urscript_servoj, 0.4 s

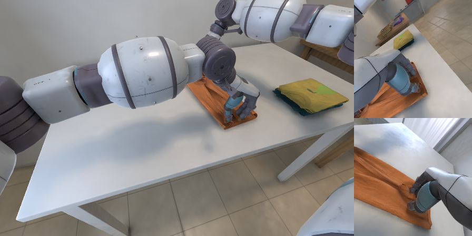R joints -46 115 79 76 124 -77 -75, 769 -486 847, -2 -9 -100, 16 98 -9, 30, tips 21 33 154, 30 83 154, 6 83 155. L joints 120 -4 -87 97 83 -55 2, 479 -417 837, 0 -3 -100, 16 99 -3, 30, tips 21 -33 153, 30 -83 154, 5 -83 155. Torso joints 272. Base. Head -30 46. Camera 250 -41 1221, 60 -35 -72, -50 -86 0
servoj([-0.8076, 2.0118, 1.3837, 1.3244, 2.1728, -1.3443, -1.3016]) # right
rq_move(190) # right
set_thumb([0.021, 0.033, 0.154]) # right
set_index([0.030, 0.083, 0.154]) # right
set_middle([0.006, 0.083, 0.155]) # right
servoj([2.1012, -0.0743, -1.5249, 1.7011, 1.4445, -0.9602, 0.0417]) # left
rq_move(191) # left
set_thumb([0.021, -0.033, 0.153]) # left
set_index([0.030, -0.083, 0.154]) # left
set_middle([0.005, -0.083, 0.155]) # left
set_torso([0.272])
set_base([0.000, 0.000, 0.0000])
set_head([-0.5259, 0.8012])

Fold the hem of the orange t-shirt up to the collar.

servoj([-0.7882, 2.0111, 1.3652, 1.3149, 2.1322, -1.3666, -1.2994]) # right
set_index([0.030, 0.084, 0.154]) # right
servoj([2.0696, -0.0601, -1.5133, 1.7129, 1.4226, -0.9123, 0.0357]) # left
rq_move(192) # left
